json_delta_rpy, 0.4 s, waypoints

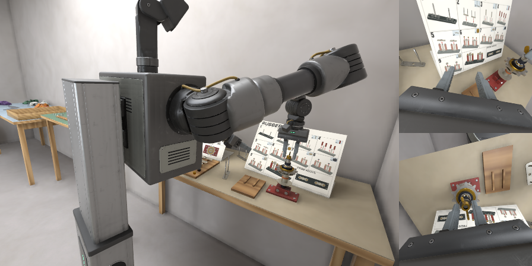R 576 -243 189, 0 0 -100, -28 96 0, 29. L 574 -23 161, 76 -42 -49, -48 -88 0, 50. Base. Camera -235 -571 488, 64 72 -27, 76 -65 5

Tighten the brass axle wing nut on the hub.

{"right": {"position": {"x": -3.2, "y": 9.3, "z": 25.3}, "rotation": {"roll": 0.0, "pitch": -0.1, "yaw": 0.1}, "grip": 0.00}, "left": {"position": {"x": -0.4, "y": 0.1, "z": 0.3}}}
